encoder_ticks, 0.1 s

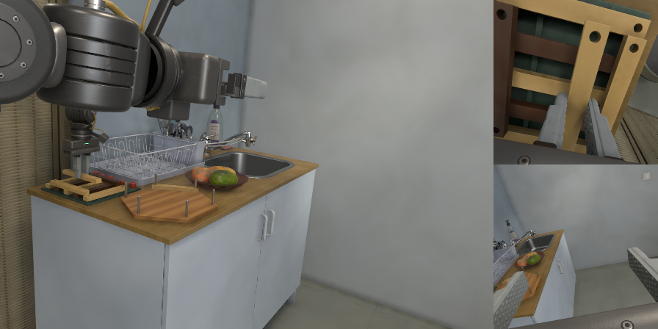R joints 97 70 -106 111 5 18 -93, 589 -251 1287, 52 85 -9, 85 -52 0, 110. L joints 79 101 -118 122 -55 -18 -110, 197 555 920, 0 0 -100, -57 -82 0, 20. Torso joints 858. Base. Camera 568 -764 1311, 13 96 -24, 99 -11 9
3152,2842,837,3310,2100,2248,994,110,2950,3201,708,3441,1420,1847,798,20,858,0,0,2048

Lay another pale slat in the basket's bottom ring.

3151,2840,837,3307,2100,2249,994,110,2969,3195,799,3478,1308,1879,917,0,858,0,0,2048
